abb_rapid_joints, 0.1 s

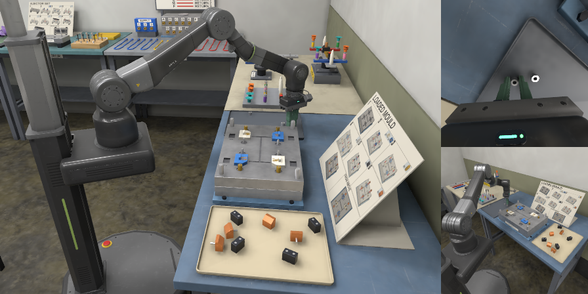R joints -9 72 43 0 65 82, 762 41 20, -1 0 -100, -96 -28 1, 19. Torso joints 505. Base. Camera 104 -1207 687, 23 84 -49, 96 -28 -2
MoveAbsJ [-8.6,72.3,42.8,0.1,65.3,82.2], vmax, fine, tool0;
g_MoveTo 18.5;
Set_torso [504.5];
Set_base [0.0,0.0,0.0];

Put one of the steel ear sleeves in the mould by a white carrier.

g_MoveTo 0.3;
Set_base [-0.1,0.2,0.0];
